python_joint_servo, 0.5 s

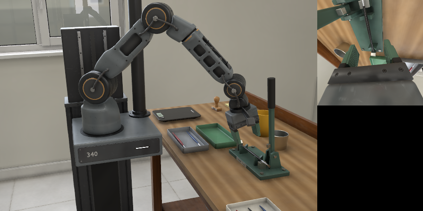R joints -67 37 101 10 28 58, 251 482 107, 2 27 -96, 0 -96 -27, 65. Torso joints 523. Camera 1229 -90 555, -93 24 -29, 26 96 -3
arm.servo_j([-1.162, 0.651, 1.757, 0.183, 0.481, 1.018])
arm.gripper.move(0.065)
torso.move(0.523)

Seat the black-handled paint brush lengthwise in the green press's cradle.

arm.servo_j([-1.154, 0.512, 1.798, 0.158, 0.580, 1.039])
arm.gripper.move(0.080)
